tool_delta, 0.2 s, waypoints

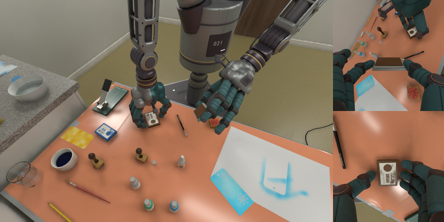R -96 656 500, -2 100 0, -95 -2 -32, 77, tips 0 -55 231, 37 50 235, 0 50 235, -37 50 234. L 146 507 422, -67 64 -37, -5 47 88, 89, tips 0 61 231, 37 -124 232, 0 -56 234, -37 -125 232. Camera 685, -2 77 63, 100 2 0

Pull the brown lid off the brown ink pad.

R500500499500500500503t500499500i500501500m500502500r500501500 L500500500500500500485t500470494i500500500m500543489r500500500
